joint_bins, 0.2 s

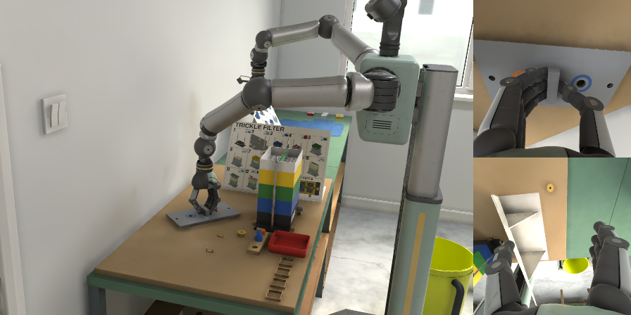R joints 130 38 -137 88 -72 30 -140, 583 -346 329, 0 -1 -100, 2 -100 1, 126, tips 0 -74 145, 23 73 147, 0 73 147, -23 73 147. L joints 90 18 -127 65 -56 14 10, 626 192 50, 0 0 -100, 67 74 0, 11, tips 0 15 144, 23 -13 146, 0 -13 146, -23 -13 147. Torso joints 772. Base. Camera 77 1702 739, 26 -92 -29, -96 -29 4

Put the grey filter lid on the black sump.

128 128 128 128 128 128 128 255 128 128 128 128 128 128 128 128 128 128 128 128 133 131 130 134 124 128 131 0 128 123 124 128 131 127 128 131 127 128 131 126 128 128 128 128
